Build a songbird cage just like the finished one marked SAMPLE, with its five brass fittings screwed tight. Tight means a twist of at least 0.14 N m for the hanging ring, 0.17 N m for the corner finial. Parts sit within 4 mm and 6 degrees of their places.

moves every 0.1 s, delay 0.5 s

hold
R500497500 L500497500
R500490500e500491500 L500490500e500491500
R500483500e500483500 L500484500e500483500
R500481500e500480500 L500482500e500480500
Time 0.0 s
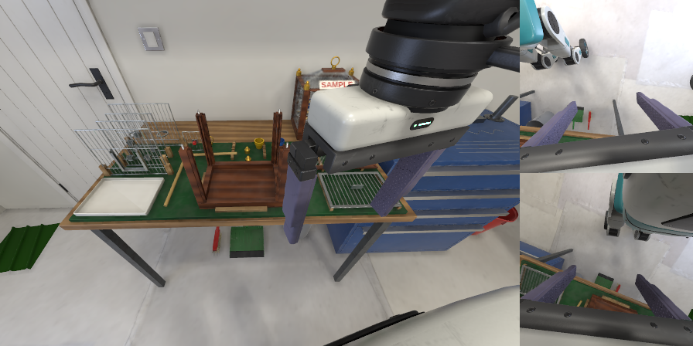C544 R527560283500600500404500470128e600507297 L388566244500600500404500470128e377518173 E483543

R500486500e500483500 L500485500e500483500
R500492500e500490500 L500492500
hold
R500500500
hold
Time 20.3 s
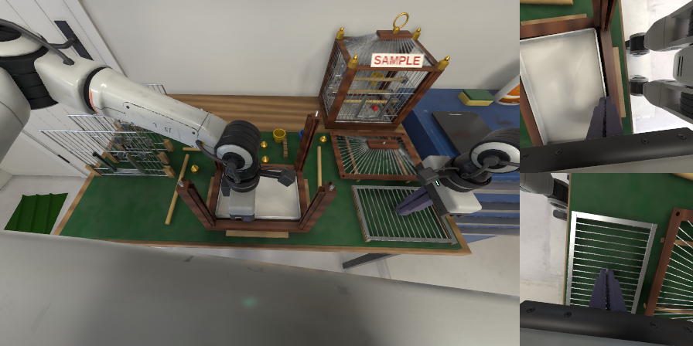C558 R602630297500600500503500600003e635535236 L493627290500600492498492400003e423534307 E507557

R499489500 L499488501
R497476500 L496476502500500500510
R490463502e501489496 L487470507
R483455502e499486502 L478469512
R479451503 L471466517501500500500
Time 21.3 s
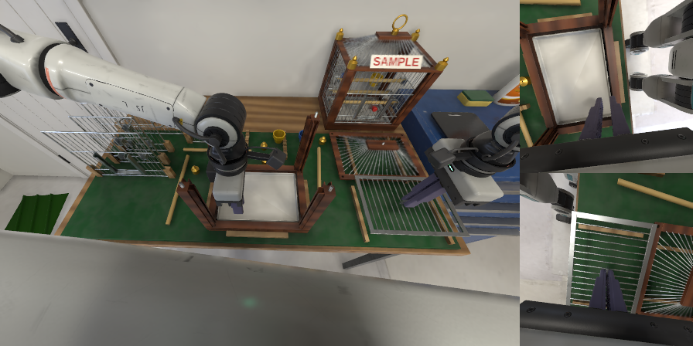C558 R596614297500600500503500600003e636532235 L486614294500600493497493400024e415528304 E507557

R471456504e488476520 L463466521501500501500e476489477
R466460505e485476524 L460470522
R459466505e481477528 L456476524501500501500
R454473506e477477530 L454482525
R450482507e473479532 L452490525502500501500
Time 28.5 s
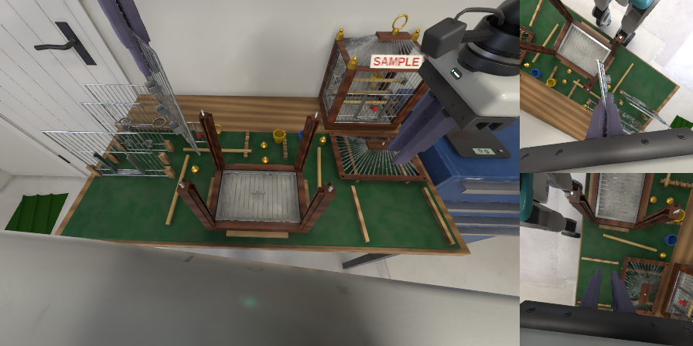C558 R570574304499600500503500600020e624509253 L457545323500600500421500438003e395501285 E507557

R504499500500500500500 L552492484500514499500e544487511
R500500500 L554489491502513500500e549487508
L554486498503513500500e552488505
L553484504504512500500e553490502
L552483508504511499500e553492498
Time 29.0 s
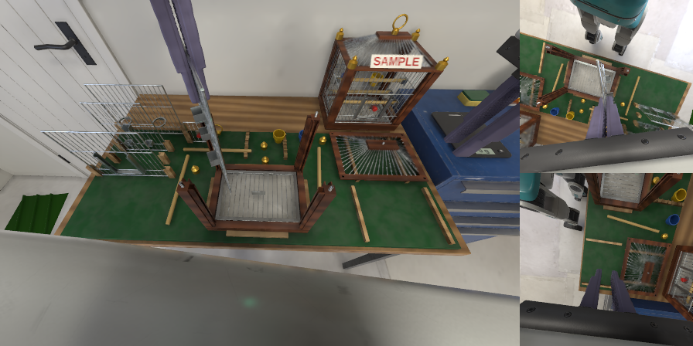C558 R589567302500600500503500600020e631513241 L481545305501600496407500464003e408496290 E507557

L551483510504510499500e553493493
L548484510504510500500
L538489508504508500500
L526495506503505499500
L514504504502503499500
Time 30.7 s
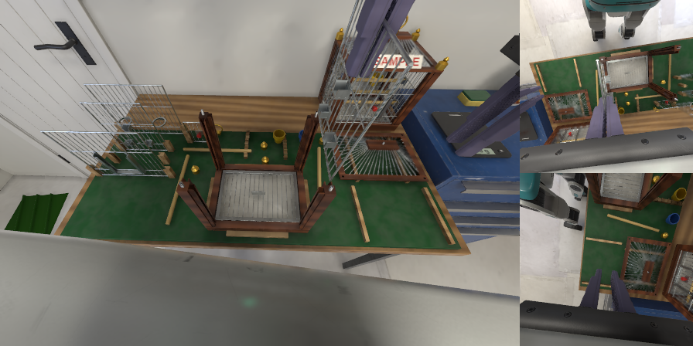C558 R590567302500600500503500600020e631513240 L532536307500600505400500503003e461489290 E507557

L500503499499500500500
L500503501498500500500
L500503502497500500500
L500503502497500500500
L500503502497500500500
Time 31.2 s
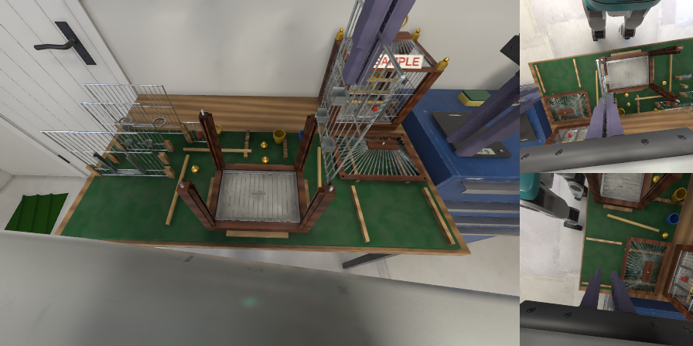C558 R590567302500600500503500600020e631513240 L532538307500600505400500503003e460490291 E507557

L500503502497500500500
L500504502
L500503501
hold
hold
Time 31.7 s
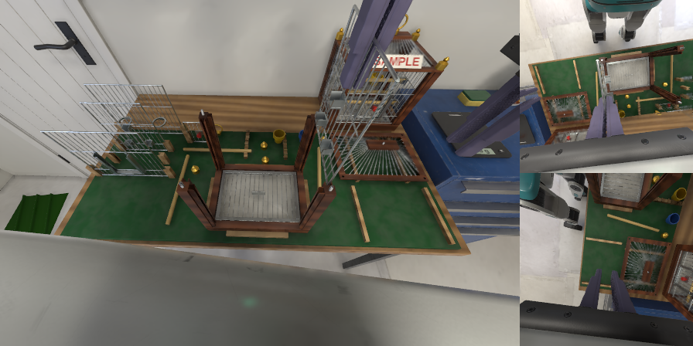C558 R590567302500600500503500600020e631513240 L532540308500600502400500503003e460491292 E507557

L500506501
L501513501
L501521501
L500527500
L499532500
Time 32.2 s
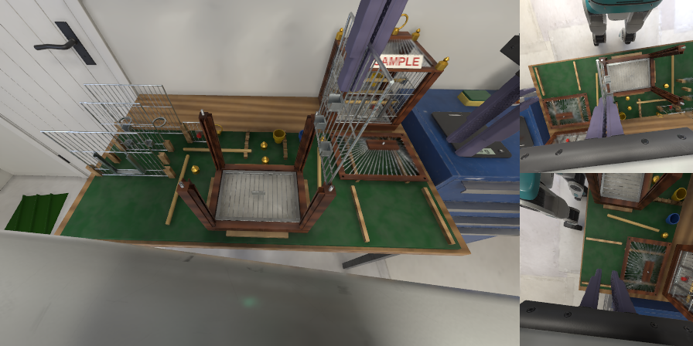C558 R590567302500600500503500600020e631513240 L532542308500600500400500503003e460493293 E507557

L499534500e496510507
L500535500500500501500
L500534500
L500534500
L500534500
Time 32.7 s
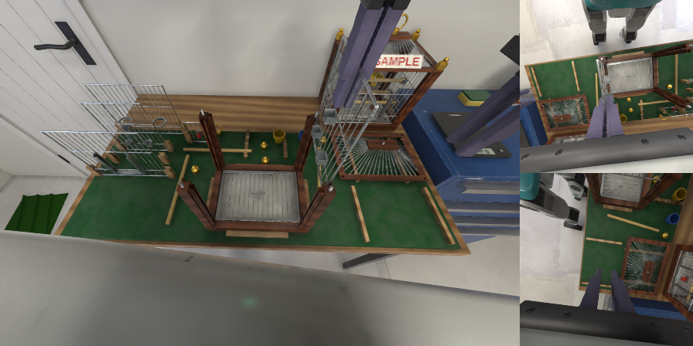C558 R590567302500600500503500600020e631513240 L532551309500600500400500503003e459496296 E507557

L500534500
L500534500
L500531500
L500526500
L500518500
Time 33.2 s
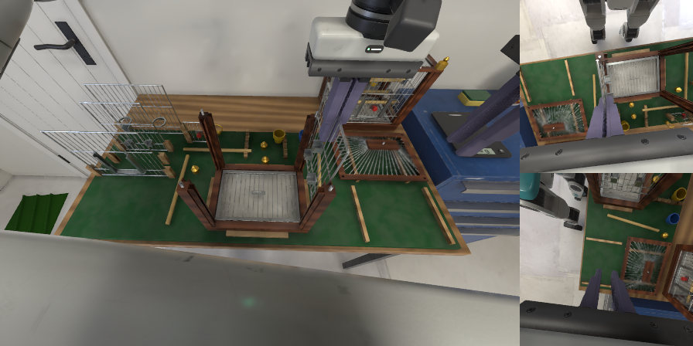C558 R590567302500600500503500600020e631513240 L532570309499600500400499503003e458503300 E507557

L500511500
L500505500
L500504500500500500519
hold
L500501500
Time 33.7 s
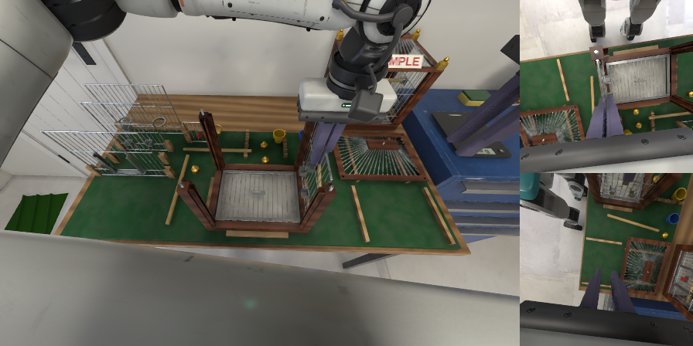C558 R590567302500600500503500600020e631513240 L532587309500600500400500503003e458511303 E507557

hold
hold
hold
hold
hold
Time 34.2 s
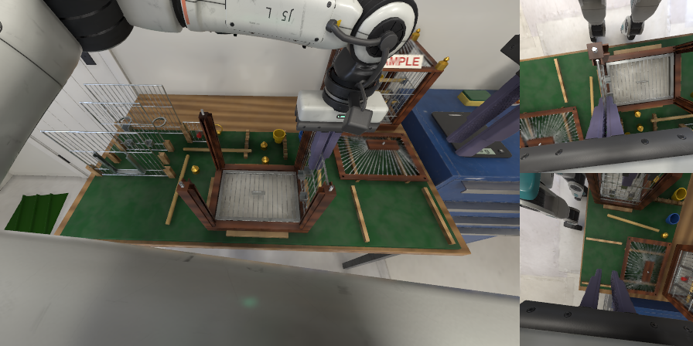C558 R590567302500600500503500600020e631513240 L532591309499600500400499503003e458513304 E507557

hold
L500489500
L500476500
L500466500e497481494
R499501500500499500503 L498463501
R497505504500496500500 L494470503500498500500
R493511508500493500500 L488480506500495500503
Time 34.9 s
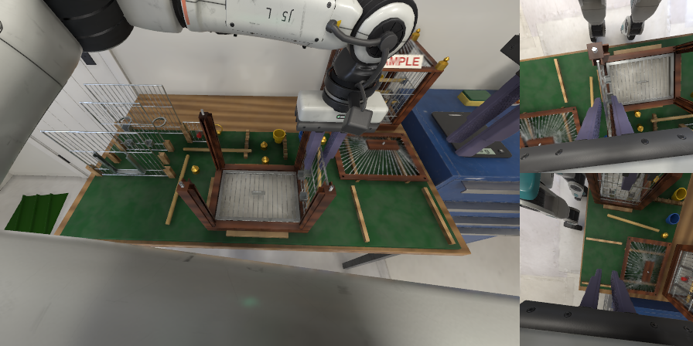C558 R590567302500600500503500600020e631513240 L532591309499600500400499503022e458514304 E507557

R489516513500488500500 L477487512500491500500
R486520516500484500500 L466491518500487500500
R484523517500483500500 L458492521500484500500
R484524517501483500500e491500519 L455492523500483499500
R484524518501483500500 L453493523500482500500
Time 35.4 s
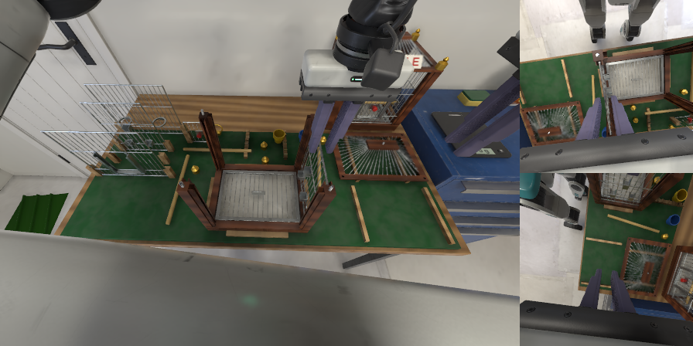C557 R589568303499600500500500600020e630513241 L531575309500600500400500501022e456506301 E507557

R484523517501482500500 L452494522500482500500
R484523517500482500500 L452495521500482500500e462497493
R484523518500483500500 L452497520500483500500e463498491
R484524518501483500500 L451499519500483500500e465501490
R485524518501483500500 L450501519500482501500
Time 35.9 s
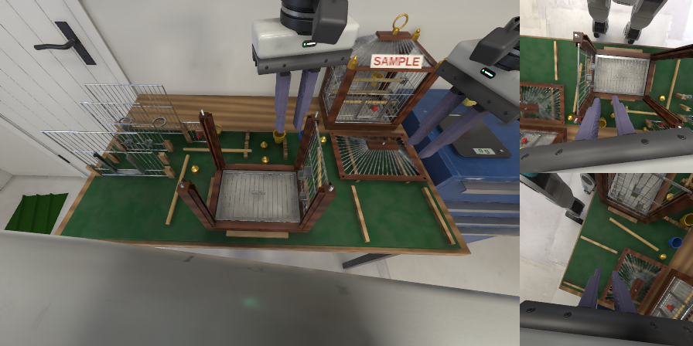C558 R582579311500600499473500596023e627514251 L512569319501600501403501477025e438503302 E507557

R485523517501482500500 L450502518500483501500
R484523517501482500500 L450503517500483500500
R484524518501483500500 L450503516500483500500
R484524518500483500500 L450504516500483500500
R484524518500483500500 L450505516500483500500e476505486
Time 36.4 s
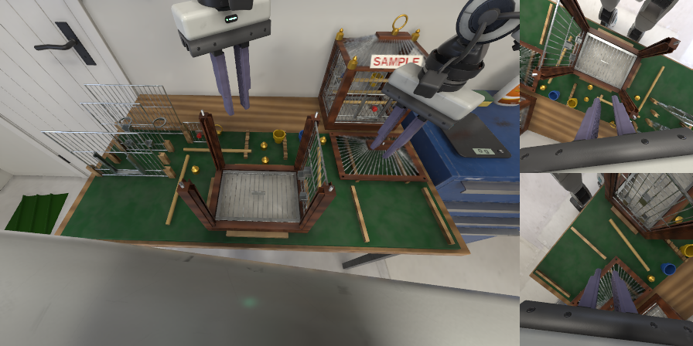C558 R573592320500600499442501582023e620517263 L486567330502600501416502446025e417503298 E507557

R484523517501483501500 L449505516500484501500
R484523517501482501500 L450505515501484501500
R485523517501482500500 L450507514501484500500
R485523517501484500500 L449508515500485500500
R486521516501485500500 L449509514500485501500
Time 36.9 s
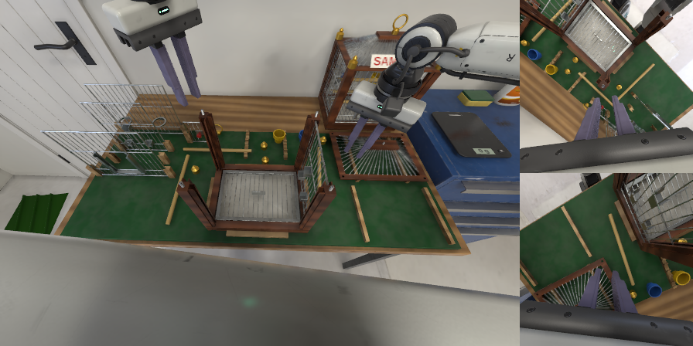C558 R564605330500600499419501558023e611523274 L459569339502600501438502422025e399507291 E507557

R489516512500488500500 L450509513501485501500e489505492
R493510508500492500500 L450509513501485500500
R496505504501496500500 L452509513501486500500
R499502501 L456509511500487501500
L466507509500490501500
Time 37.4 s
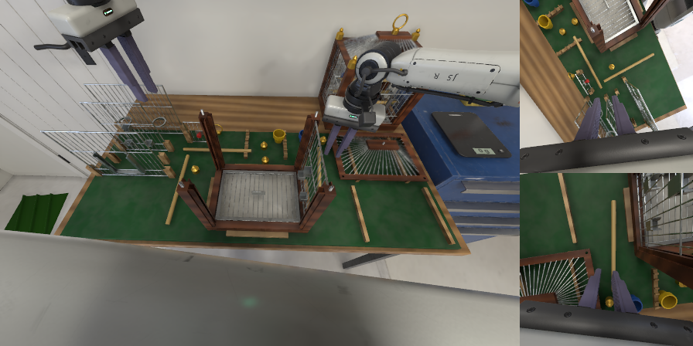C558 R556618339500600500404500529023e601531283 L431572347502600502464502407025e388512284 E507557

L477504506501493501500
L488502503
L496501501500499500500
hold
hold
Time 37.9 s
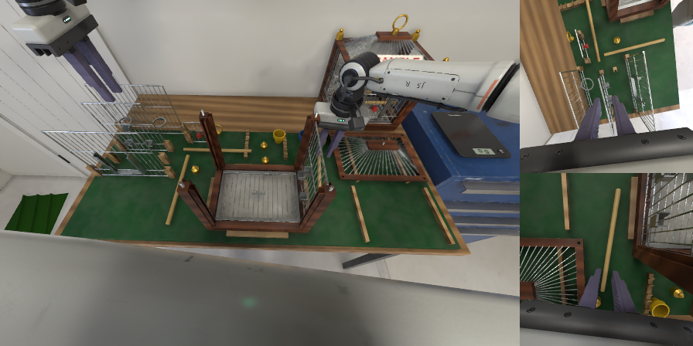C558 R552623343500600500401500516023e596535286 L405578354501600502491503400025e384516280 E507557

hold
hold
L501508500
L501517500
L500524500
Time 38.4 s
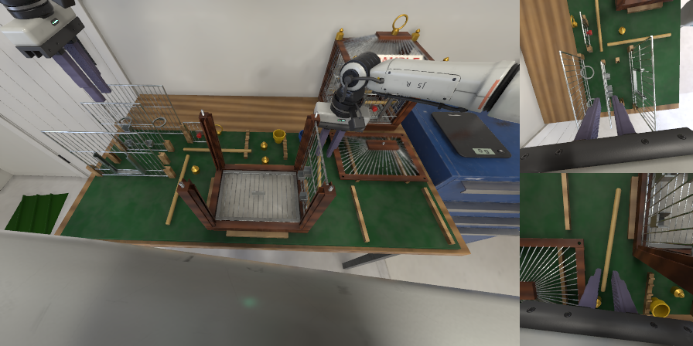C558 R552623343500600500401500516023e596534286 L398579356501600503498503400025e383517280 E507557

L500527501
L500528501
L500527501500500501500e500506501
L500522500e501503502
L500515500501500500475
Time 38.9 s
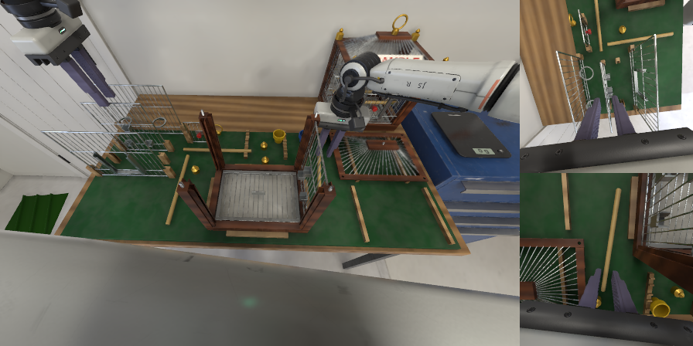C558 R552623343500600500401500516023e596534286 L398584356500600503497503400025e383518280 E507557

L500508500
L500503500500500500500
L500501500
hold
hold
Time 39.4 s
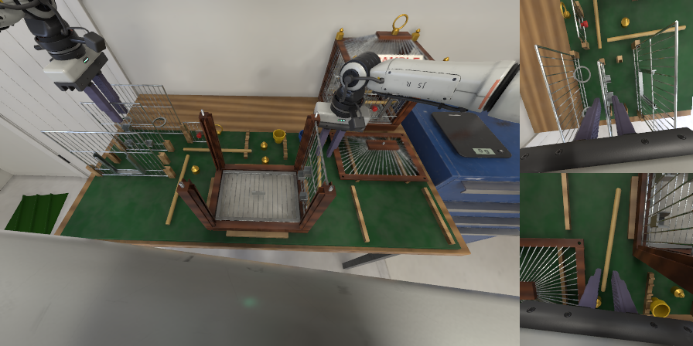C558 R552623343500600500401500516023e596534285 L398597356499600503497503400025e383522281 E507557

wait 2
L500488500
L500476500
L501466500
L503463500500499500500
L512462497500495500500
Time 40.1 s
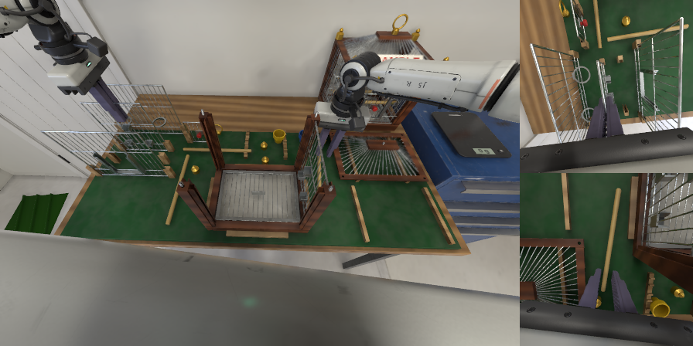C558 R552623343500600500401500516023e596534286 L398599356500600503497503400003e382523281 E507557

L522462494500490500500
L529459492499487500500
L533457491499485500500e511478503
L535457490499484501500e513477502
L534458489499483501500e515478504
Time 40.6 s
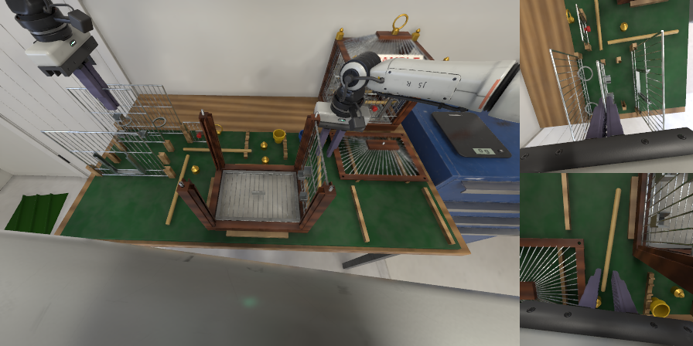C558 R552623343500600500401500516023e596534286 L399586356500600503498503400003e383519281 E507557

L533460488499482500500e515480504
L533463488499482500500e516480503
L530469487499482500500e515482502
L527474487499481500500
L524479487499481500500
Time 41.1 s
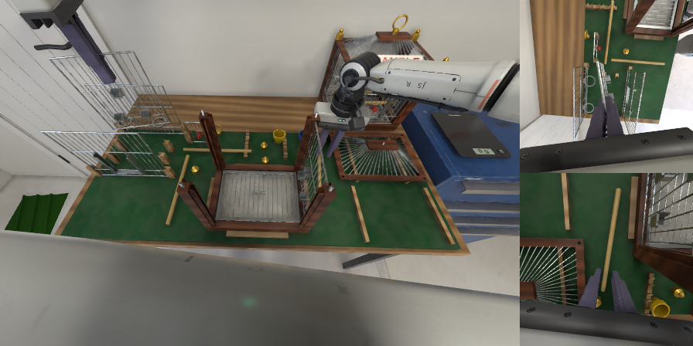C558 R552623343500600500401500516023e596534286 L414564352498600502523503403003e387509282 E507557

L523482487500481500500
L522485486500481500500
L521486486499481500500
L521487484499481500500
L522488482499481500500
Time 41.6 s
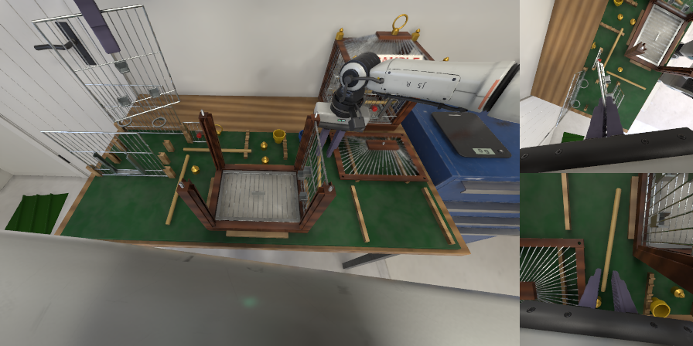C558 R552623343500600500401500516023e596534286 L431545345497600500555502416003e395499283 E507557

L523490478499482500500e506488494
L524491476499482499500e505487492
L526492473499481499500
L527494471499481500500
L528494470499481500500
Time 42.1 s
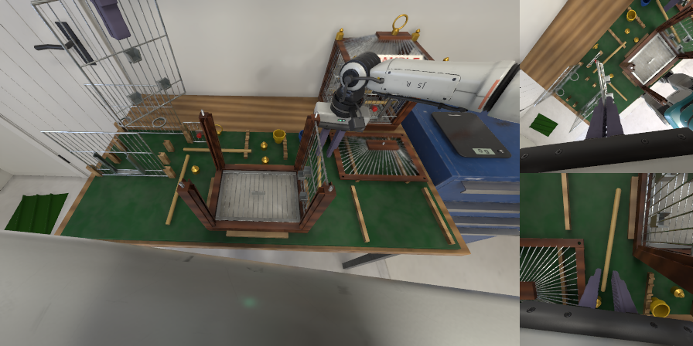C558 R552623343500600500401500516023e596534285 L443537337497600498581501441003e400493283 E507557

L527495470499482500500
L522498474499485499500
L516501481499489499500
L509508490500494499500
L504513496500498500500
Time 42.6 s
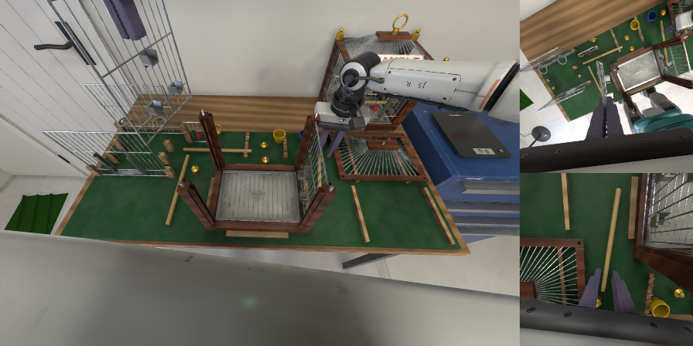C558 R552623343500600500401500516023e596534285 L457533324498600496596501473003e403486279 E507557

L500510499
hold
hold
hold
L501501500
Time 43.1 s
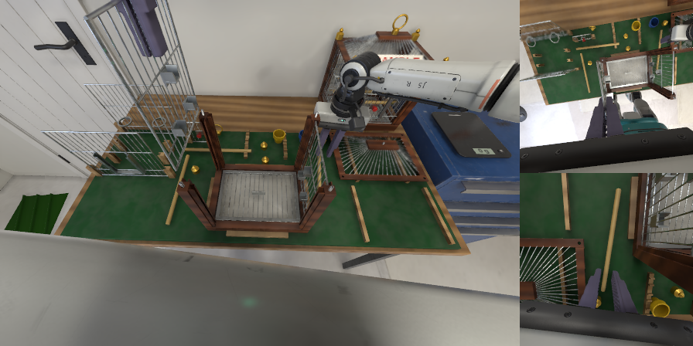C558 R552623343500600500401500516023e596534286 L467533312500600495600500496003e405482276 E507557

L501503500500499499500
L501504500
L500505500
L500504501499500500500
L500503502
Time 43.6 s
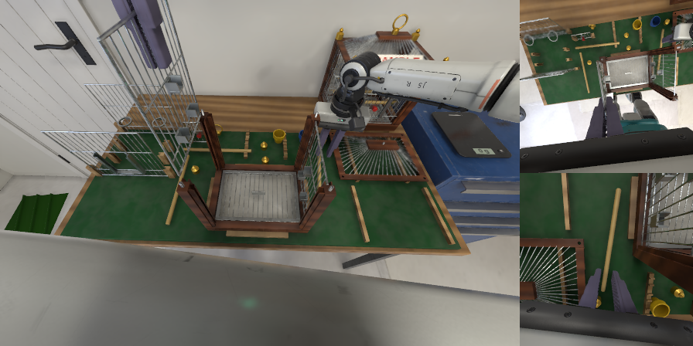C558 R552623343500600500401500516023e596534286 L467536312500600495600500497003e404483277 E507557

L500503502500500500500
L500503501502500500500
L500502499503500500500e498497495
L500502498503500500500
L500503497503500500500
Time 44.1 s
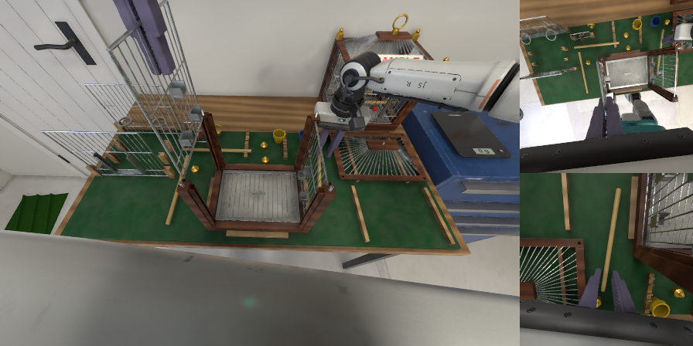C558 R552623343500600500401500516023e596534286 L467538312501600494600499498003e404484277 E507557

L500503497503500500500
L500503497
L500503498
L500503498
hold
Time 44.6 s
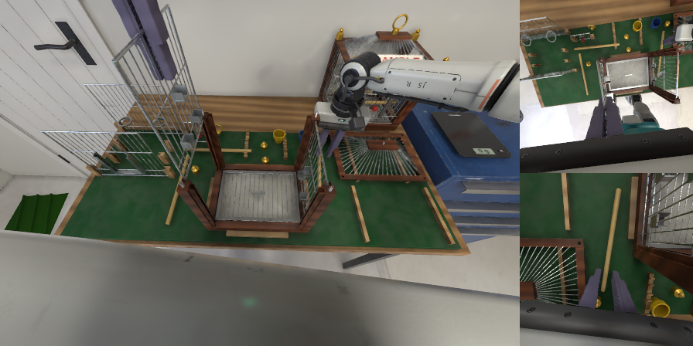C558 R552623343500600500401500516023e596534286 L467540312500600497600499498003e403484276 E507557

hold
hold
L500506500
L500513499
L500522499
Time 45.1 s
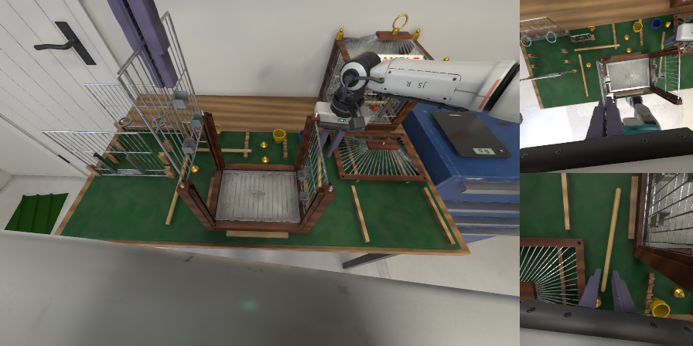C558 R552623343500600500401500516023e596534285 L467542310501600500600499498003e401484275 E507557

L500528499
L500533500
L500534500499500499500e496509505
L500534500
L500533499
L500534499
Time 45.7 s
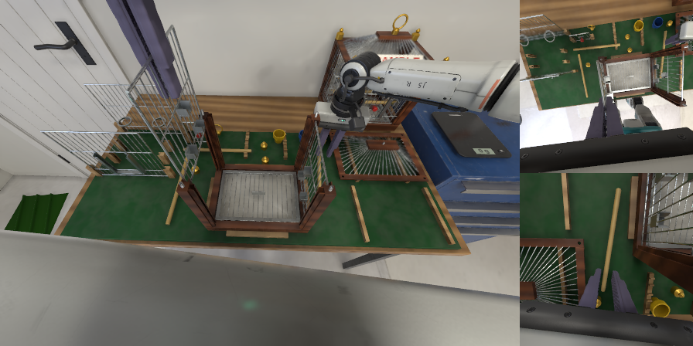C558 R552623343500600500401500516023e596534286 L467547310501600500600499498003e400486276 E507557

L500534500
L500534500
L501533499
L501530499e504506508
L500526499
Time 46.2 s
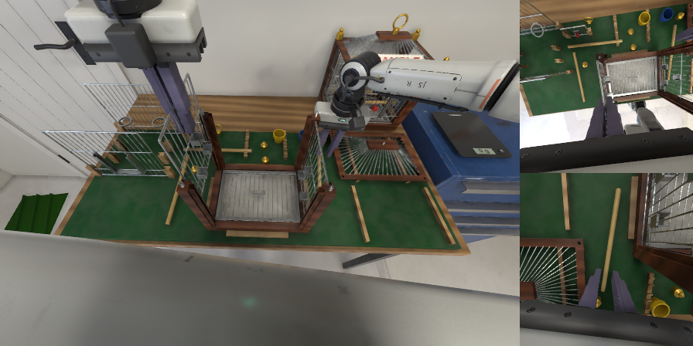C558 R552623343500600500401500516023e596534285 L467566310501600500600499498003e399491280 E507557

L500518500
L500511500
L500506500
L500504500500500500519
hold
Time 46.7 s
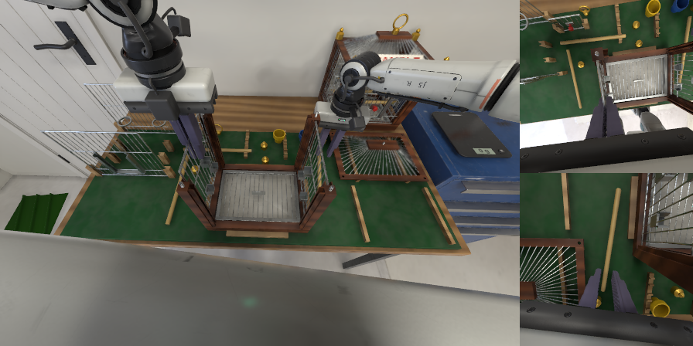C558 R552623343500600500401500516023e596534285 L468584310501600500600499497003e399496285 E507557

L500501499
hold
L500501500
hold
hold
